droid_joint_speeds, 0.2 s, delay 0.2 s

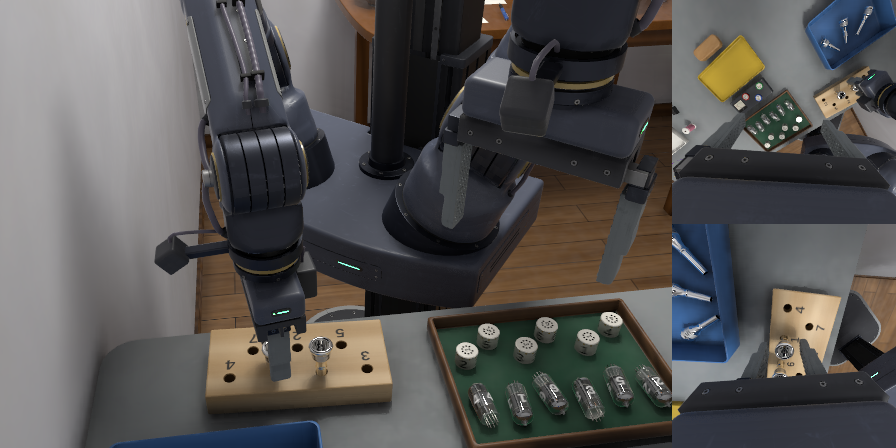R joints -46 54 -4 78 -12 62 90, 431 128 68, 0 0 -100, -64 -77 0, 44. L joints 2 5 -3 80 -20 94 -7, 399 357 296, 0 0 -100, 0 -100 0, 110. Torso joints 413. Camera 816 463 605, -67 -45 -59, -55 83 0

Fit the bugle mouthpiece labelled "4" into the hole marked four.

[0.00, 0.01, 0.00, -0.01, 0.00, 0.02, 0.00, 0.89, 0.00, 0.00, 0.00, 0.00, 0.00, 0.00, 0.00, 0.00, 0.000]
